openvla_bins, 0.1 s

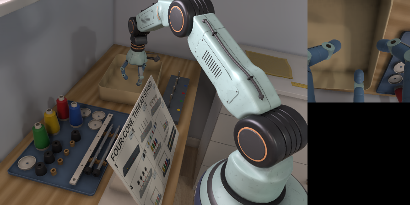R -87 -113 1146, -12 78 62, -56 46 -69, 64, tips 0 -40 146, 35 20 146, -34 20 146. Base. Camera 751, 10 -78 -61

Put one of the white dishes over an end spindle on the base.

111 135 120 127 131 129 114 128 128 128 128 128 128 128 128 128 128 128 128
